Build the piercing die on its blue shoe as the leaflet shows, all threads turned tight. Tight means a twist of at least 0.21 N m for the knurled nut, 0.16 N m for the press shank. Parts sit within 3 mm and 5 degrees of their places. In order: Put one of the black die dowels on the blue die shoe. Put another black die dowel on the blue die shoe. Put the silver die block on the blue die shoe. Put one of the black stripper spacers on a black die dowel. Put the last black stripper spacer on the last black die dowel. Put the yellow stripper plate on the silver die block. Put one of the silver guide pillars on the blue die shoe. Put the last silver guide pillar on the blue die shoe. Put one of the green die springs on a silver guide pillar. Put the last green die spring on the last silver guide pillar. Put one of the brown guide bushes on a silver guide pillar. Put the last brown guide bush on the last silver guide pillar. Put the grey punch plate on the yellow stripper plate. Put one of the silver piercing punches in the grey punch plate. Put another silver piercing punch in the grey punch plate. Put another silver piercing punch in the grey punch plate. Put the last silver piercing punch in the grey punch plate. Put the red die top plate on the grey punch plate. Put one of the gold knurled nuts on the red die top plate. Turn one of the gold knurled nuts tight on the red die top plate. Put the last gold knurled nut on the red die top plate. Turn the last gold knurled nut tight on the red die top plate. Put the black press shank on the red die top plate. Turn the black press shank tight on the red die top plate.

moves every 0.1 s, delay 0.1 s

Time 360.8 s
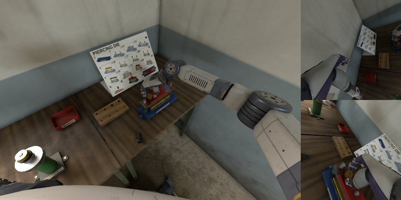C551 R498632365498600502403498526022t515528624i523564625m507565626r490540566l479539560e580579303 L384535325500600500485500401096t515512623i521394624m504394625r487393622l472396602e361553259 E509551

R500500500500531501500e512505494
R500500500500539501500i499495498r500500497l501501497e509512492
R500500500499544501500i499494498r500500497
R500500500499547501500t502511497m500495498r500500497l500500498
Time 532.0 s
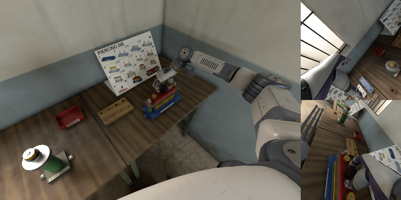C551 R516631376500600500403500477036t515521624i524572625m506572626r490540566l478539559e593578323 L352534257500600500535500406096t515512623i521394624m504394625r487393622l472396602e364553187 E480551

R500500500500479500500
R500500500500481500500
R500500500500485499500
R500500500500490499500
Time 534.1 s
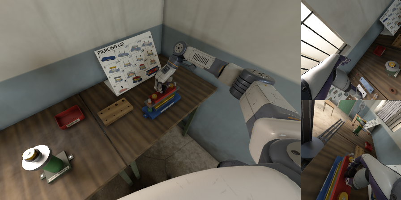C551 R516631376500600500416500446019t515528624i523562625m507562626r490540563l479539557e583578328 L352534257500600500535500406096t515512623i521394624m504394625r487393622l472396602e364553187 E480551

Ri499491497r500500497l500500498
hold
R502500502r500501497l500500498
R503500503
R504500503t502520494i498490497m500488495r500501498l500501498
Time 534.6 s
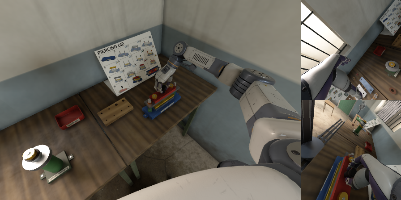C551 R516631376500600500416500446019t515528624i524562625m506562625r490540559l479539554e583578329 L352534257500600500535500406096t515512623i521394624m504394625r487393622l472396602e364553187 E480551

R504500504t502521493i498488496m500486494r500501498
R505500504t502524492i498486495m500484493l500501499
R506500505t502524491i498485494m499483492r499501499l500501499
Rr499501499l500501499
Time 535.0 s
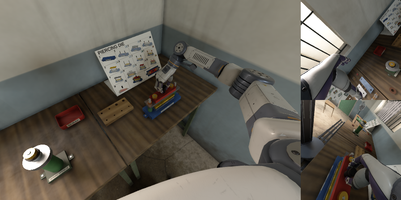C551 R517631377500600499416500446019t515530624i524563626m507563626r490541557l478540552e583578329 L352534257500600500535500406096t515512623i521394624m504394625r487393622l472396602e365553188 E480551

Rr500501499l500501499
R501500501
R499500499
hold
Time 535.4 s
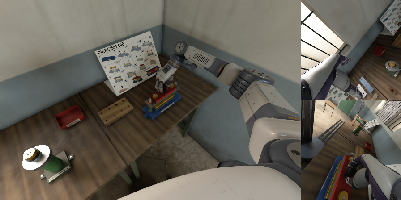C551 R517631377500600499416500446018t515530624i525563625m505563626r490542556l478542551e583578329 L352534257500600500535500406096t515512623i521394624m504394625r487393622l472396602e365553188 E480551

R500500499
hold
hold
Rt501514496i498492498m500491497
Rt500502500i500499500m500499500
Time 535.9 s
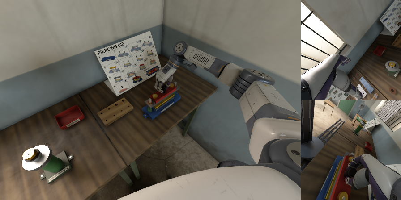C551 R517631377500600500416500447019t515528624i525562625m505562626r490542556l478542551e583578328 L352534257500600500535500406096t515512623i521394624m504394625r487393622l472396602e364553187 E480551

Rt500498500i500502500m500502500
Rt500497500i500504500m500504500
Rt500492500i500510500m500511500r500499502l500499501
Rt500492500m500511499r500499504l500499504
Rt500496500i499506500m501506499r500498507l501498506
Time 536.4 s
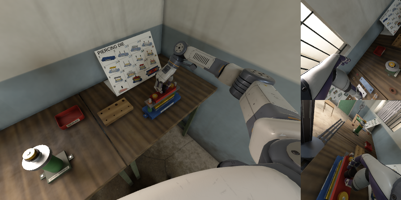C551 R517631377500600500416500446033t515522624i525570625m505571626r490542557l478541551e583578328 L352534257500600500535500406096t515512623i521394624m504394625r487393622l472396602e364553187 E480551

Rl500500504
Rr500500504l500500503
Rm500499500r500500502
Rr500500503l501499503
hold
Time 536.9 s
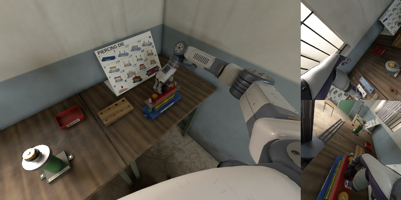C551 R517631377500600500416500446039t515520624i524573625m506573625r490540565l478540558e583578328 L352534257500600500535500406096t515512623i521394624m504394625r487393622l472396602e364553187 E480551

hold
R500485500t500498500i500502500m500503500
R500469499500501500500
R502454493500504500500i500502500
R505452483500508500500e527481492
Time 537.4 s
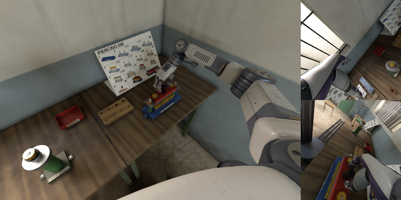C551 R517626377500600500415500447042t515519624i524575625m506576625r490540566l479539559e584576329 L352534257500600500535500406096t515512623i521394624m504394625r487393622l472396602e364553187 E480551

R508458471500514500500
R510469462500518500500
R512476457500521500500
R512478457500521500500
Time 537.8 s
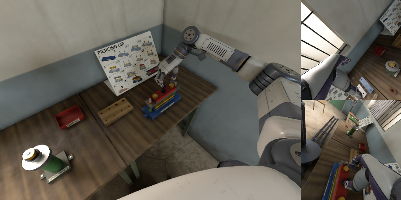C551 R520610367501600500408501461043t515518624i524576625m506576625r490540566l479539559e597569323 L352534257500600500535500406096t515512623i521394624m504394625r487393622l472396602e364553187 E480551

R511479457499521501500
R510481459499520501500
R508493468499515501500
R505505479499510500500
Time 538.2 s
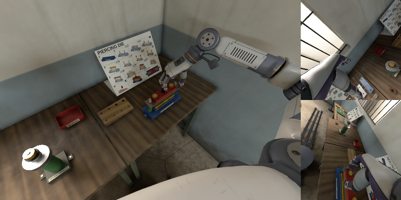C551 R524602351500600500401500488043t515518624i524576625m506576625r490540566l479539559e613563310 L352534257500600500535500406096t515512623i521394624m504394625r487393622l472396602e364552187 E480551

R503510491
hold
R500501501
hold
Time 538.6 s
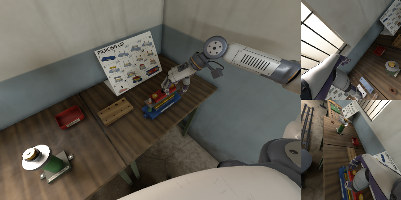C551 R525604345500600500400500497043t515518624i524576625m506576625r490540566l479539559e618562305 L352534257500600500535500406096t515512623i521394624m504394625r487393622l472396602e364552187 E480551

hold
hold
hold
hold
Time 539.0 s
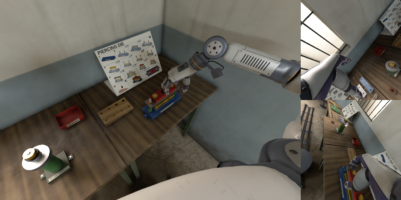C551 R525603345500600500400500497043t515518624i524576625m506576625r490540566l479539559e617562306 L352534257500600500535500406096t515512623i521394624m504394625r487393622l472396602e364552188 E480551

hold
hold
hold
hold
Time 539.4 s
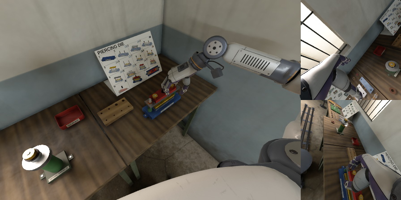C551 R525603345500600500400500497043t515518624i524576625m506576625r490540566l479539559e617562306 L352534257500600500535500406096t515512623i521394624m504394625r487393622l472396602e364552187 E480551

hold
hold
hold
hold
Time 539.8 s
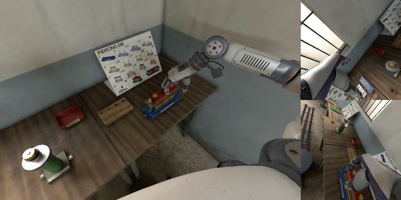C551 R525603345500600500400500497043t515518624i524576625m506576625r490540566l479539559e617562306 L352534257500600500535500406096t515512623i521394624m504394625r487393622l472396602e364552187 E480551

done
